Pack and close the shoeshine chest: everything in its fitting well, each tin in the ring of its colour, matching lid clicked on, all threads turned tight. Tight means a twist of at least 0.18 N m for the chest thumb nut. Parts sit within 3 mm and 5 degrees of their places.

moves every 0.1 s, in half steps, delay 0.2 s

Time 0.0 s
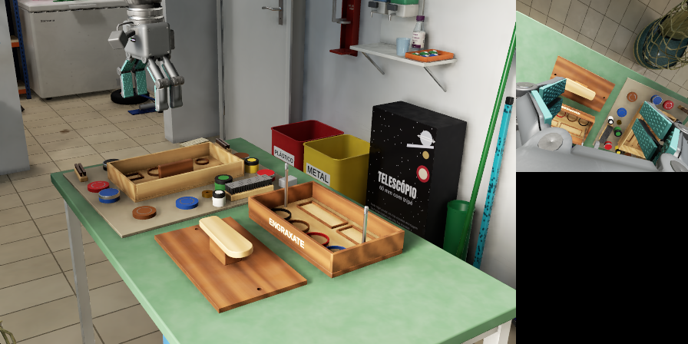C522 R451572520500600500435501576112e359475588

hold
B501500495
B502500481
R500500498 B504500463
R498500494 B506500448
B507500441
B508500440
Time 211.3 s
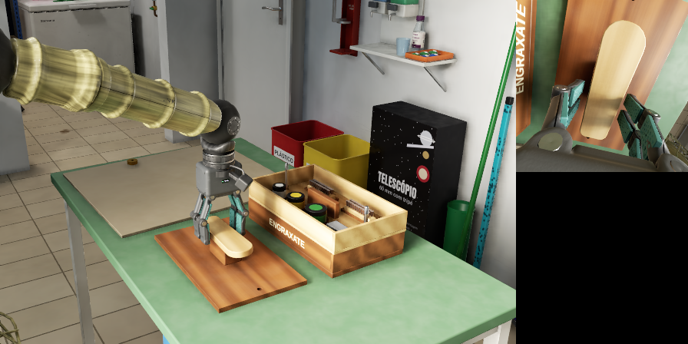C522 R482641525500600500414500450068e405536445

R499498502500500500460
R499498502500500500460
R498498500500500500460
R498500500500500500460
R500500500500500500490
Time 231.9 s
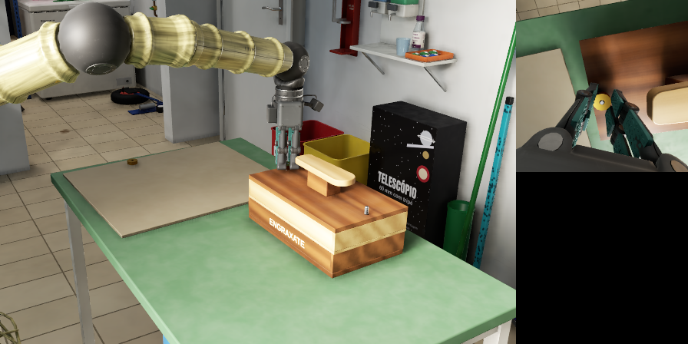C522 R518622578500600500480500402025e433537499

R498500500500604498500
R498500500498606499500e493474520
R498500500498608499500
R498500500498610500500
R498500500498610500500e492474527
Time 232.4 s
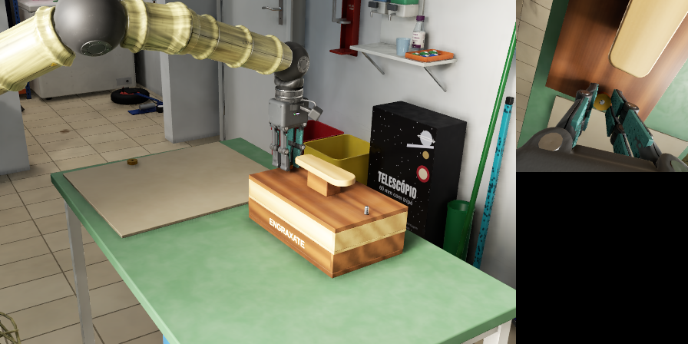C522 R518622578500600500411500454025e431530504

R498500500498608499500
R498500500498608499500
R498500500498610499500e488472536
R498500500498608499500
R500500500498608499500
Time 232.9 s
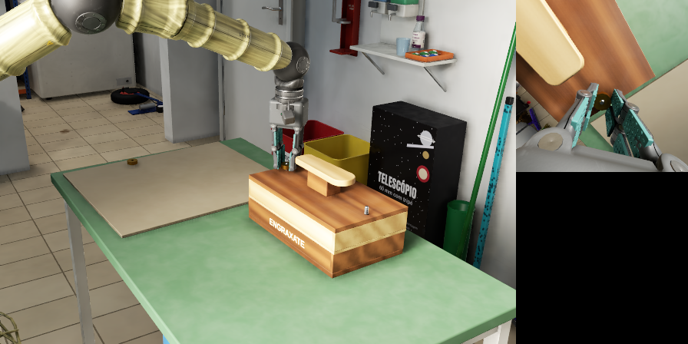C522 R518622578500600501421499561025e428522511

R500500500496608499500e488472544
R500500500496608499500
R500500500498608499500
R500500500498608499500
R500500500496606499500e484478553
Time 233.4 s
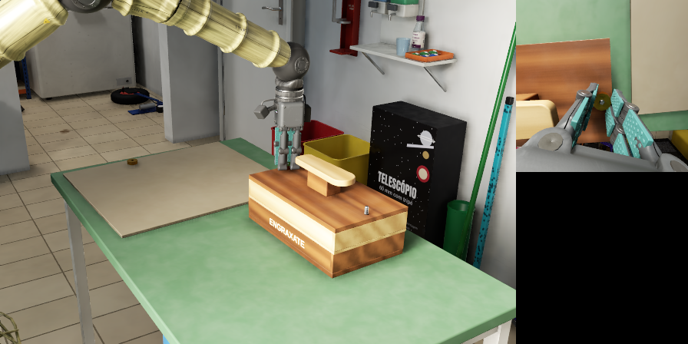C522 R518622578500600501502499600025e424515523

R500500500496608499500
R500498500496608499500
R500498500496608501500
R498498500498608500500e484490560
R498498500498604499500
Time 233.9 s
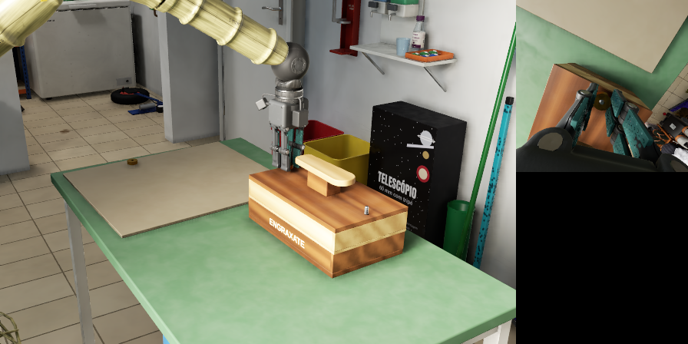C522 R518622578500600501591500541025e419509538

R500498500496572501500
R500498500498528500500
hold
hold
R500498500500500500513
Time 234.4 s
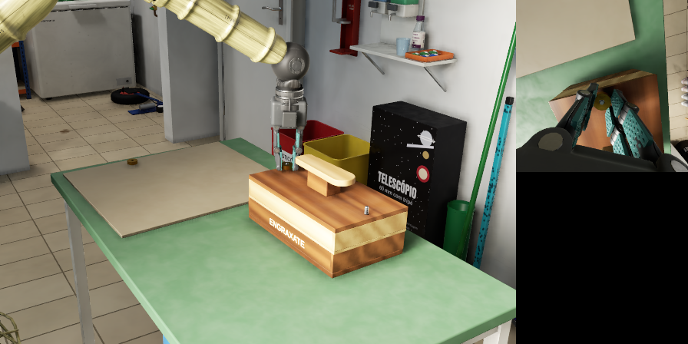C522 R518622578500600500600500500025e417508546

hold
hold
hold
R498500500500482500500
R498500500500440500500e509502463
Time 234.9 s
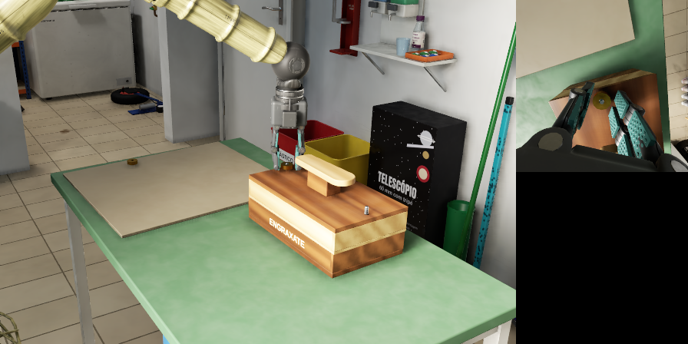C522 R518622578500600500600500500038e417508546

R498500500500408500500
R500500500500396500500
R500500500500396502500e518516440
R498498500500394502500
R500500500502394501500
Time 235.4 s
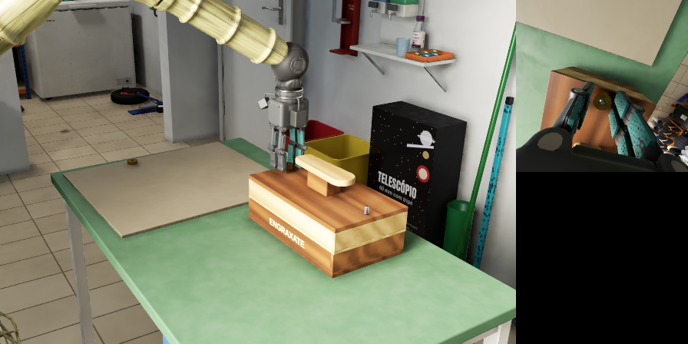C522 R518622579500600500570500571038e420510534

R500502500502396501500
R500500500502394500500e516524447
R498498500500394500500
R498498500500396502500e516528455
R499500502500394502500
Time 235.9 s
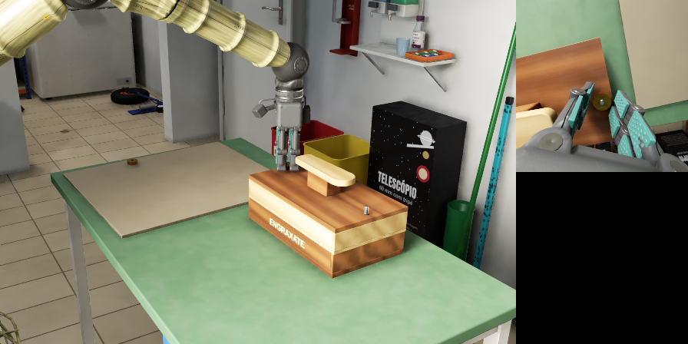C522 R518622578500600500467500595038e425516520

R500502500502394501500
R500500502502394501500e513532462
R499498502500394502500
R498500500500394500500
R500498500502396500500e510528467
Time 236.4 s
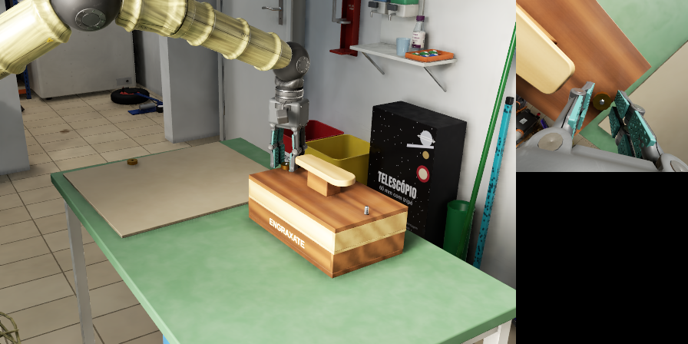C522 R518622578499600500405500532038e429524510

R498500500502394501500
R500502500500396502500
R500500502500394502500e511530477
R499498502500394502500
R498500500502394500500
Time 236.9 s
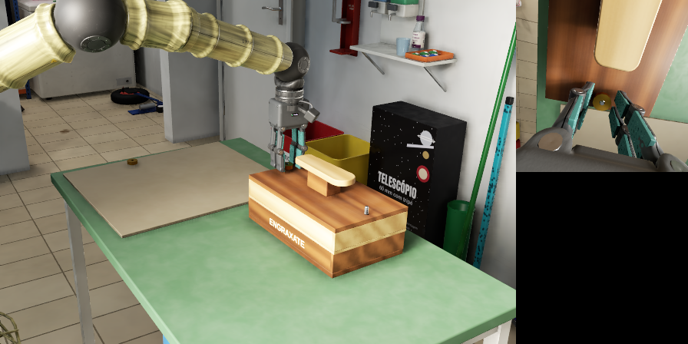C522 R518622578500600500422499438038e431532503

R498500500502392500500e507526480
R498500500500394502500
R500498502500394502500
R500500502502394501500e506526484
R498500500502410501500
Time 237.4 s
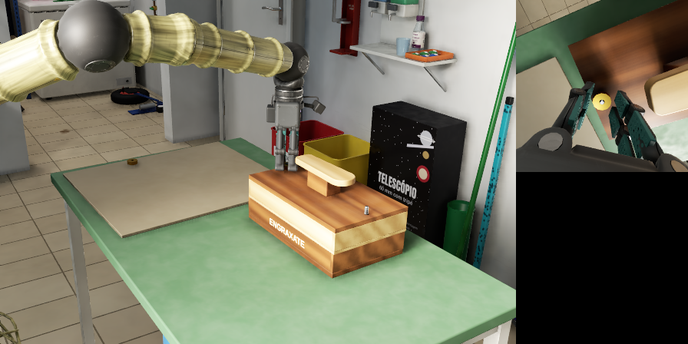C522 R518622579500600500521500402038e433538498

R498500499500452500500
R499498502
hold
R499498502500500500480
R500500500
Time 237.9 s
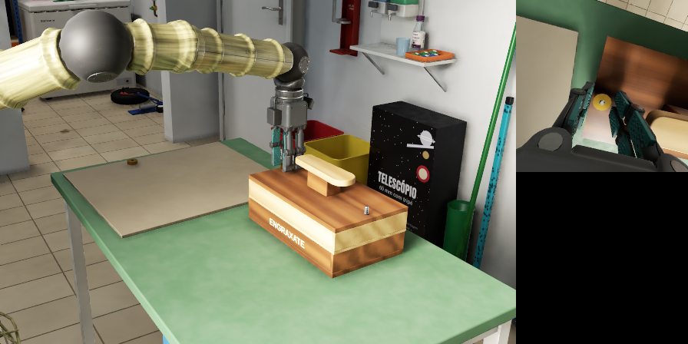C522 R518622578500600500550500413038e434541496

hold
hold
hold
hold
R498500500500544500500e499494502
R498500500500588498500
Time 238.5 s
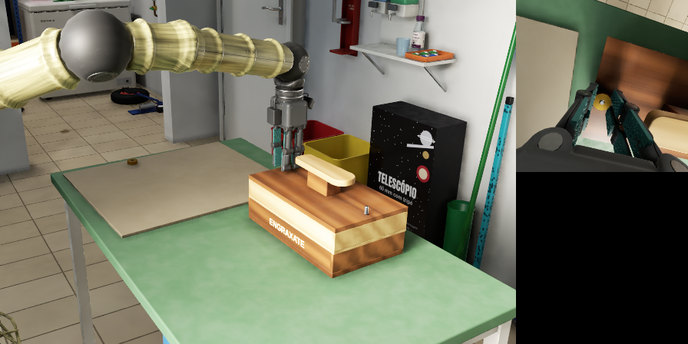C522 R518622578500600500550500414026e434541496

R498500500498602499500e495480512
R498500500498602499500
R498500500498602500500
R498500500498604499500e494478518
R498500500498604499500
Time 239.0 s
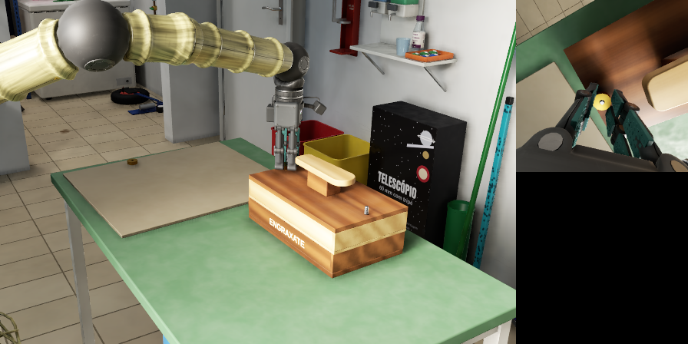C522 R518622578500600501463500407026e432536500

R500500500498606500500
R500500500498608500490e492472525
R498500500498608499500
R498500500498608499500e490472527
R498500500498606499500
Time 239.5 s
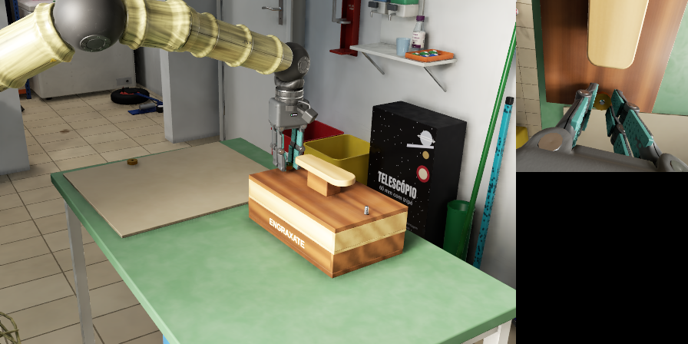C522 R518622578500600501401500483025e430528505

R500500500498608499500
R500500500498610499500e490472535
R500500500498610499500
R500500500498608499500
R500500500498608499500e486472543
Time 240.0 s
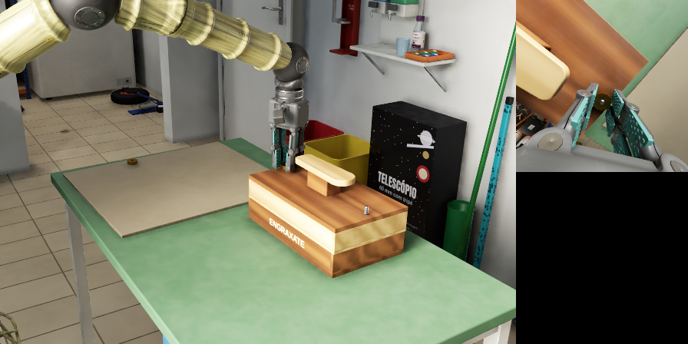C522 R518622578500600501434499575025e427521514

R498500500498608499500
R500500500496608499500
R500500500496608501500e486476553
R500500500496608499500
R500500500498608499500
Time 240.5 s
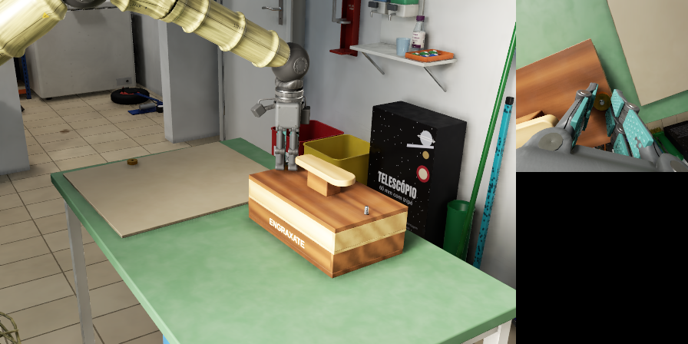C522 R518622578500600501530499595025e423514526

R500500500498608499500e483484556
R500500500496606499500
R500498500498576500500
R500498500498532500500
hold
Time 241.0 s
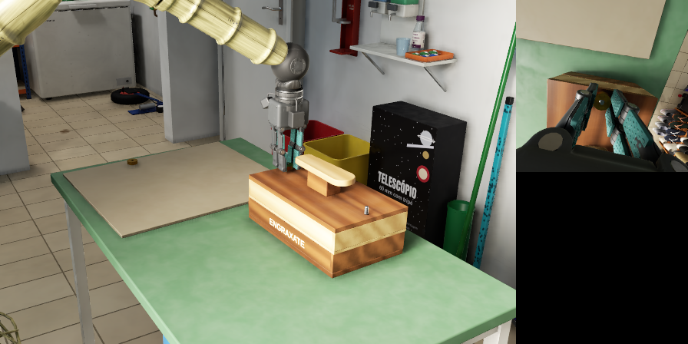C522 R518622578500600501595500530025e419509540

hold
R500498500498498500512
hold
hold
R498500500500500500500
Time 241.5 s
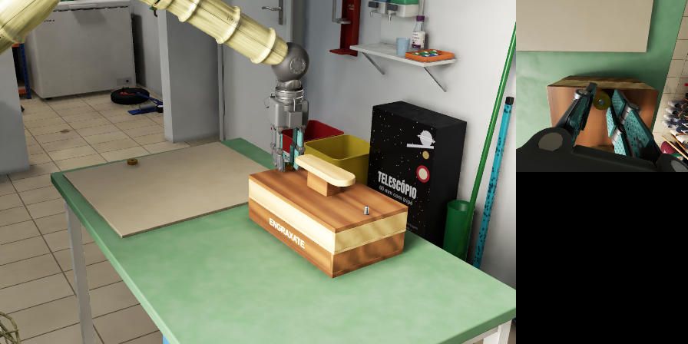C522 R518622578500600500595500530037e418509540

R498500500500486500500
R498500500500446500500
R500500500500410502500e516514447
R500500500502396501500
R500500500502392501500
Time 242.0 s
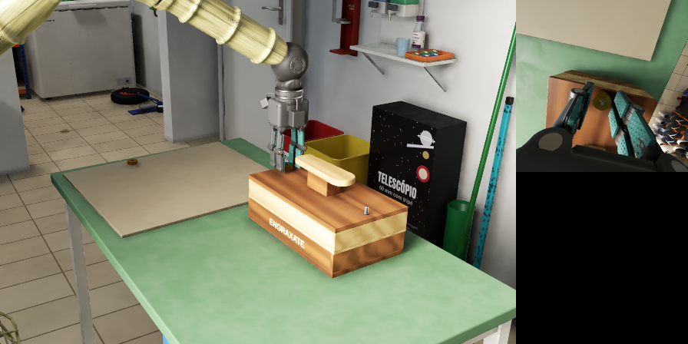C522 R518622578500600500578501563037e420510535

R498500500500392500500
R499500502500394500500e518524446
R500500502502394501500
R501500498502394501500
R500500500500394502500
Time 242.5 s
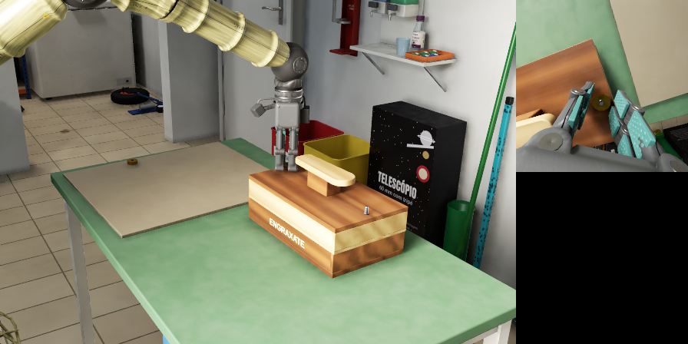C522 R518622579500600500487500599037e425517520

R497498503500394502500e513530460
R499498502502394500500
R500500498502392501500
R500500500500392502500e512532466
R499500502500394500500
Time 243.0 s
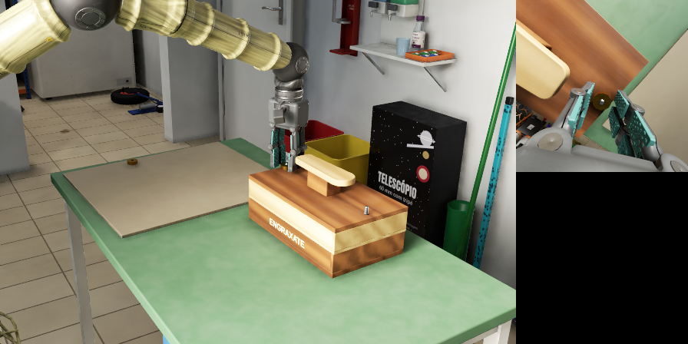C522 R518622578500600500405500531037e428524510

R499500502502394500500
R498500500502392501500
R500500500500392502500e510532475
R500500500500408502500
R500500500500448500500
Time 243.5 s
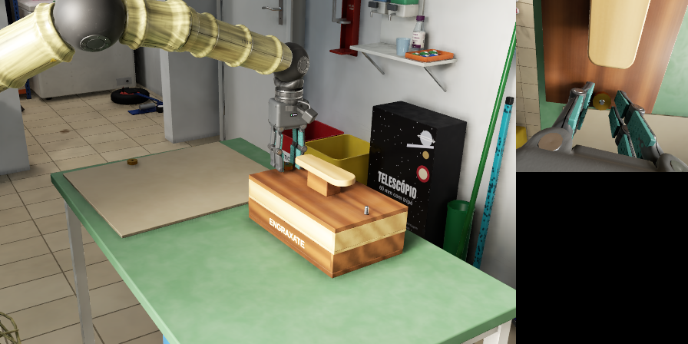C522 R518622578500600500423500436037e431532502

hold
hold
R499498502500500500481
hold
hold
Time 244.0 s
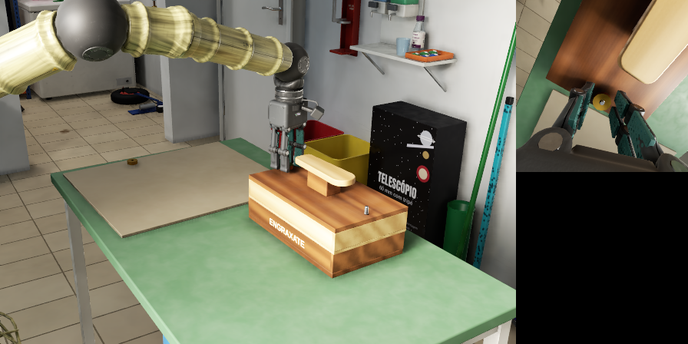C522 R518622578500600500433500426027e432534501

hold
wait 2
R498500500500544500490
R498500500500586500500e495482514
R498500500498600499500
R498500500498602499500
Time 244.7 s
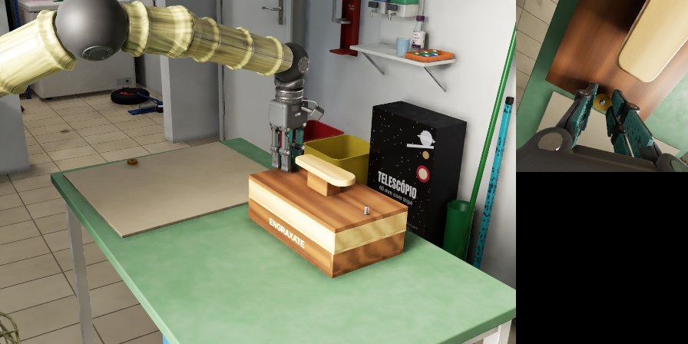C522 R518622578500600500418500443026e431532503

R498500500498602499500e491476523
R498500500498600499500
R500500500500600498500
R498500500498600499500
R498500500498602500500e490474533
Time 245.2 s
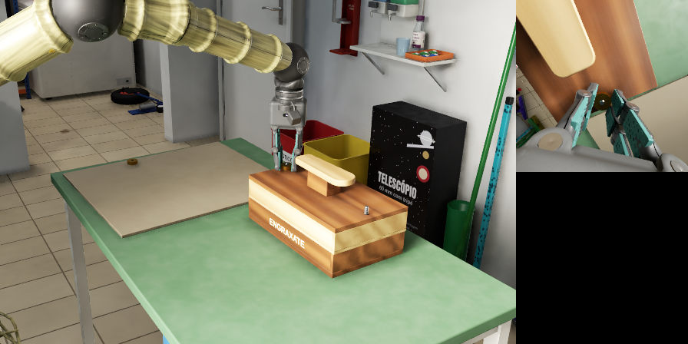C522 R518622578500600500406500534025e429524510

R498500500498602500500
R500500500498600499500
R498500500498602499500e487474540
R498500500498600499500
R500500500498600499500
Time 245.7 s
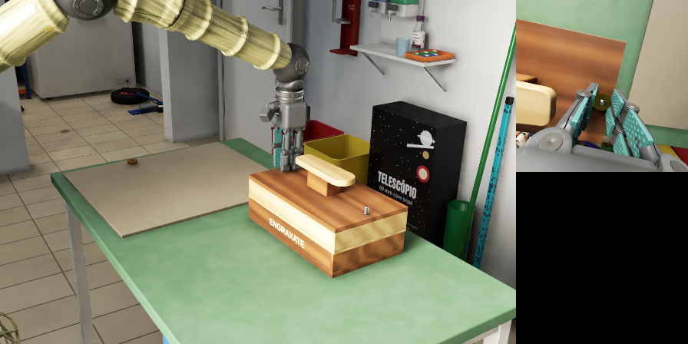C522 R518622578500600501474499597025e425517519

R500500500498602499500e486478551
R500500500496602501500
R500500500498600500500
R498498500498600499500e484484553
R498498500496600499500
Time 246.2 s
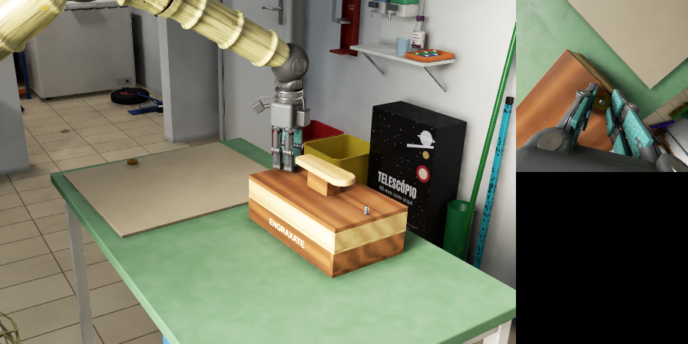C522 R518623578500600501565500576025e421511532

R498498500498602500500
R498498500498600500500
R500498500498596500500e487494555
R500498500498578499500
R500498500498552499500
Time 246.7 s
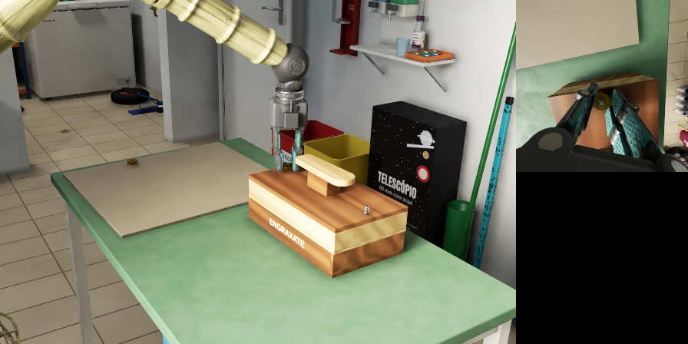C522 R518623578500600501600500491025e417508547

R500498500498528500500
hold
hold
R500498500500524500500
R498498500500542498500e494500518
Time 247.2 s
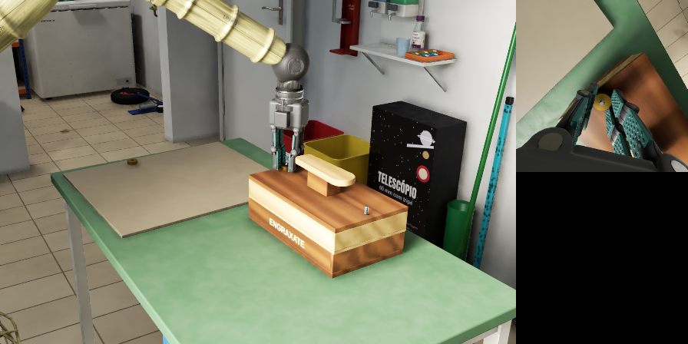C522 R518623578500600500591500459025e415508552

R498498500500530498500
hold
hold
hold
hold
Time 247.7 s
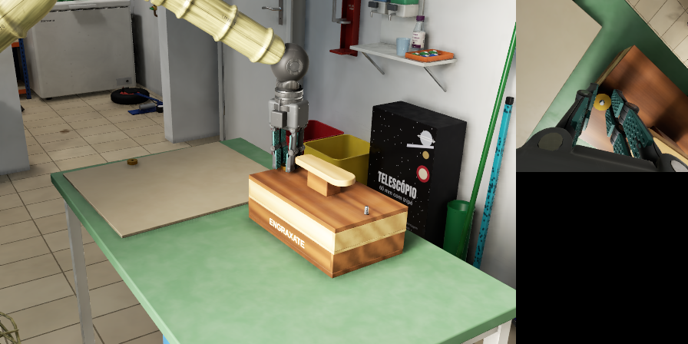C522 R518623578500600500581500442025e414508554

R500498500498524500500
R500498500498540500500
R500498500500530500500
hold
hold
R500498500500504500517
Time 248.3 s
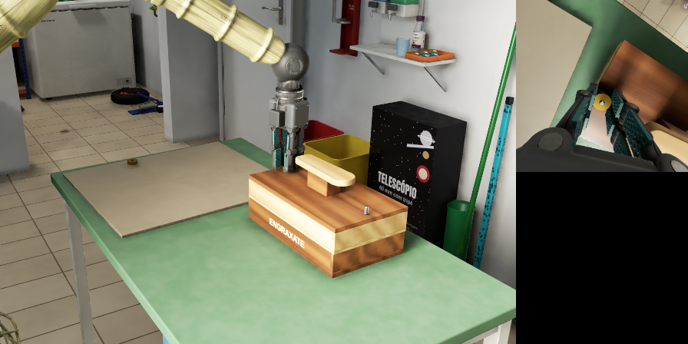C522 R518623578500600500569500428025e414509558

hold
hold
R498500500
hold
hold
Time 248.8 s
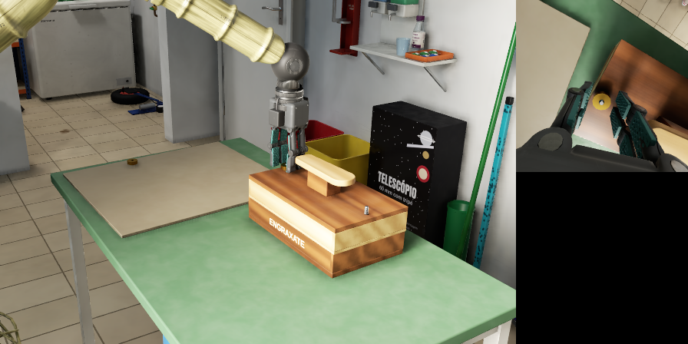C522 R518622578500600500568500427042e414509558

hold
R500484500
R497468503
R484462510500498500500
R468468522500496500500
R447484537500488500500
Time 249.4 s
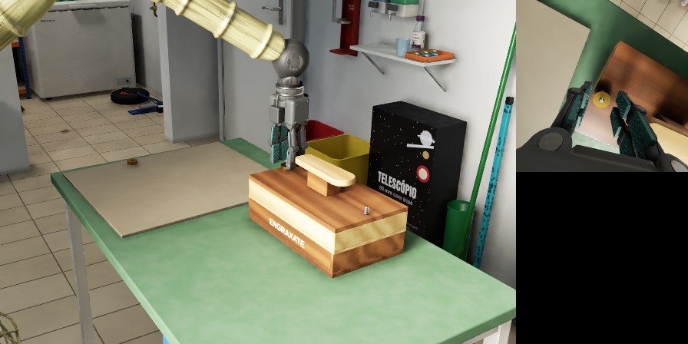C522 R518618579500600500568500427042e411506558

R426500551500478500504e459460516
R410510563498464500500e456458513
R401514567498448500500
R399520568500434502500
R400524570500422502500
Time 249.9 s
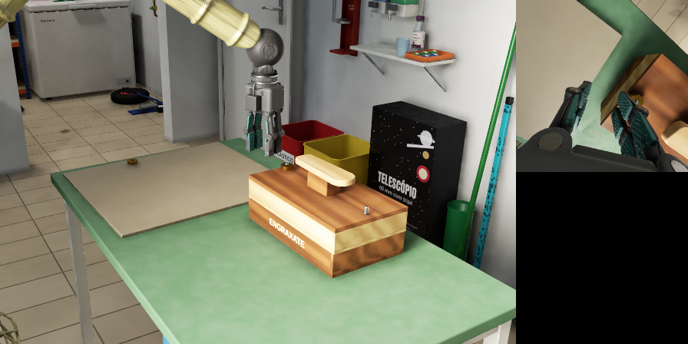C522 R496617594501600499586499449046e400495562

R402524569500420502500e478478487
R400526570501420504500
R402524569501420504500
R398526570500418502500
R400528570500418502500e497496495
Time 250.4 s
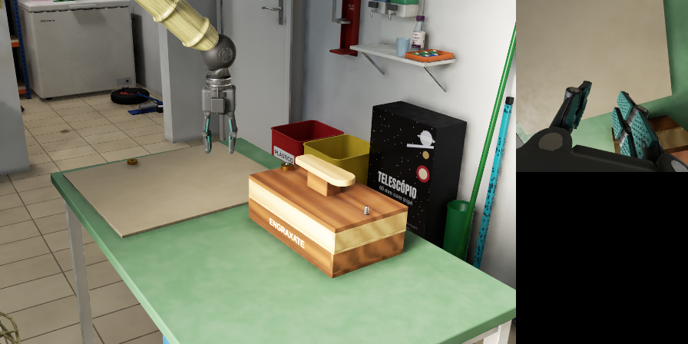C522 R472624611500600499599500514046e393489561

R400528570500418502500
R401528567501420504500
R401526569501420504500
R402526569502424501500e508512515
R403528567502432501500e508514523
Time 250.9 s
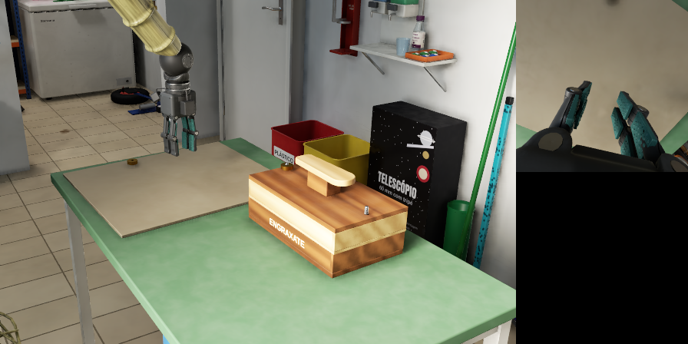C522 R441632632500600499553501585046e392489564

R406528564500446502500e500514535
R414524560500462502500
R426520551500476502500
R442516541500488502500
R460512528
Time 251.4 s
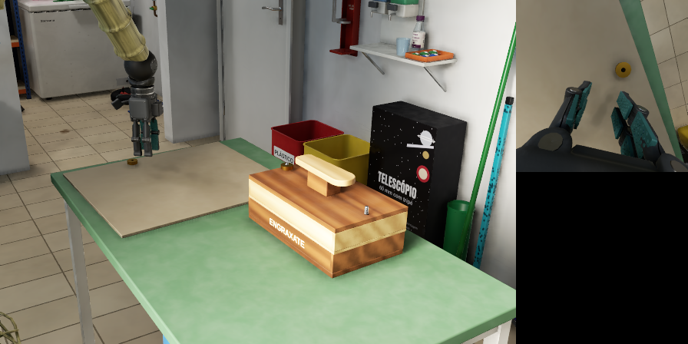C522 R417639649500600499510501600046e390492574

R476508518
R488504509502500500500
hold
hold
R500500500
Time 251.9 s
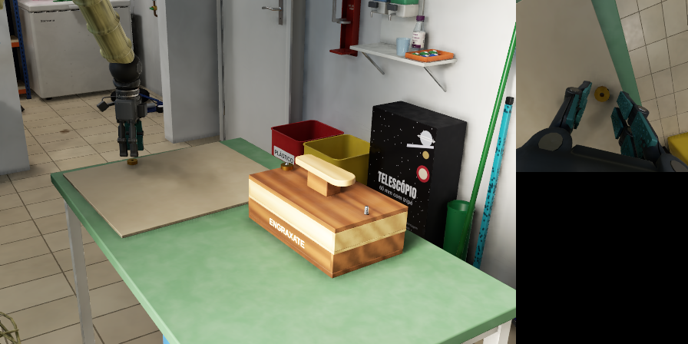C522 R410641654500600500508500600046e387492579

hold
hold
R500508500
R500520498
R498528499
R498528500e511516512
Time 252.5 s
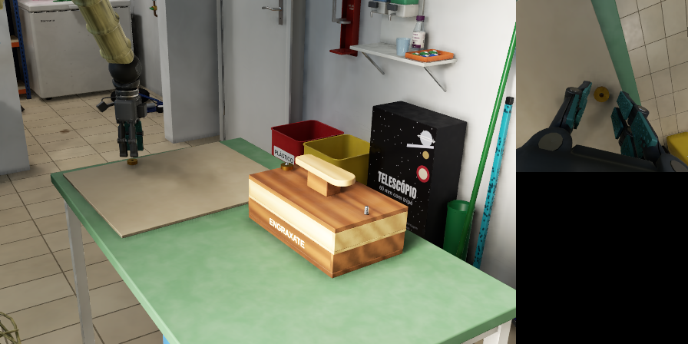C522 R410642654500600500508500600046e387493580

R500522500500502500500e512514507
R502514500e506510507
R500506500e501504504
Re500502502
hold
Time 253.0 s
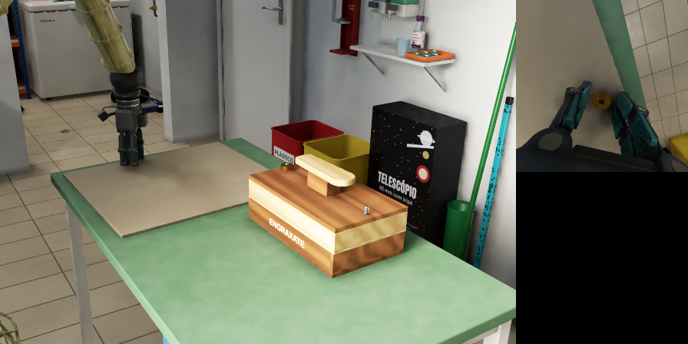C522 R410648654500600500509500600046e389496582

R500500498500500500472
hold
hold
hold
hold
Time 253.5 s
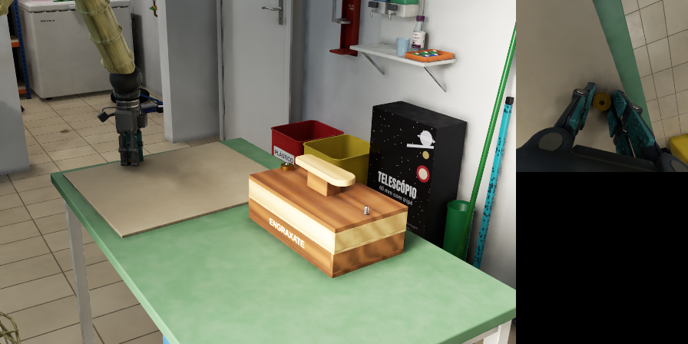C522 R410648654500600500509500600025e389496582

hold
R505490497500500500490
R514480488500498500500
R532474470500496500500
R550474451500494500500
R570470434500488502500
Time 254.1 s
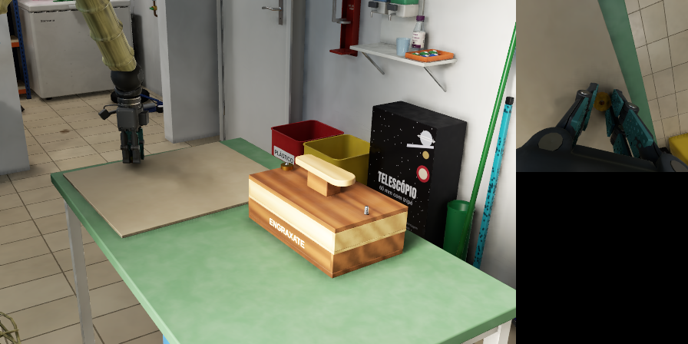C522 R415644649500600500507500600025e390494577

R584466420500478502500e550496399
R588462415500466500500e555502386
R590462414498458500500e553510380
R591462416498448500500e551518379
R591462416500438500500e548526375
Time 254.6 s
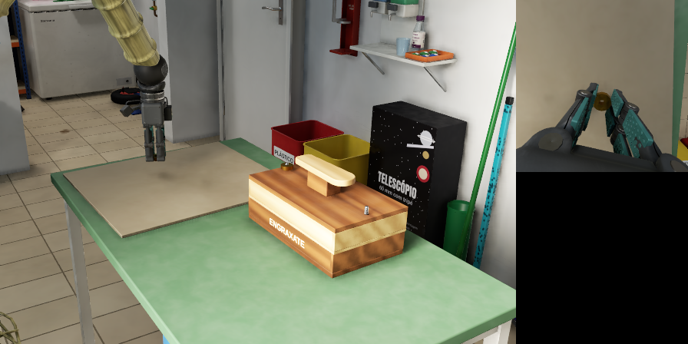C522 R436635629499600500482500598025e404494549

R594462413500430500500e545534372
R592464412500428500500e540540377
R591464416500426500500e534544385
R591462416500426500500e527548393
R592462414500426500500e521550400
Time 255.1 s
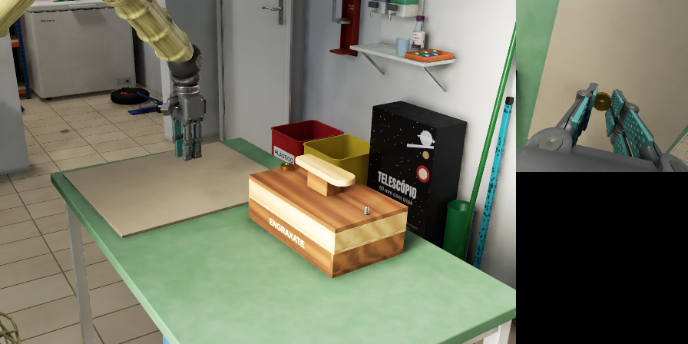C522 R461625605499600501426499568025e415504514

R592464414500426500500e518550411
R591466416500426500500e516548422
R593464418500426500500e513546433
R593464416500426500500e511546444
R593466416500424500500e511546450
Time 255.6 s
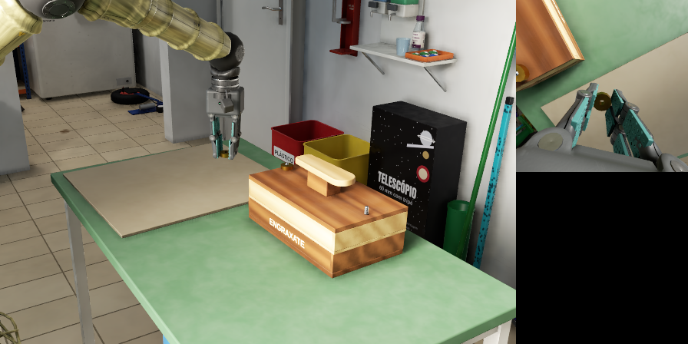C522 R487615581499600500400499504025e420518490

R593466416500426500500e511542460
R593468416500426500500e511540470
R595466415500424498500e511538479
R595470415500426498500e514536488
R593472416500430500500e516534500
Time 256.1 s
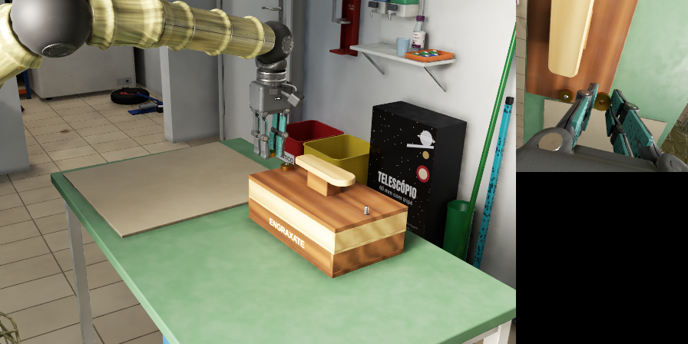C522 R513607556499600500422499438025e423530479

R595474417500434500500e519534510
R595480417500442498500e524534521
R593486418500452498500e528536532
R590500423500464498500
R582518431500474498500
